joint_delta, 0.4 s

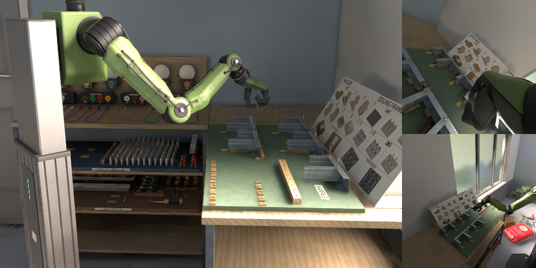R joints 34 15 93 -86 13, 642 -302 191, 8 -10 -99, 94 -31 11, 5, tips 18 33 106, 18 61 107, 6 44 74, -10 40 66. Torso joints 790. Base. Camera -574 -1504 579, 59 76 -28, 79 -61 0

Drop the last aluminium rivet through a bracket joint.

R532502515452496500t500500500i500500500m500500500r500500500 B500500500
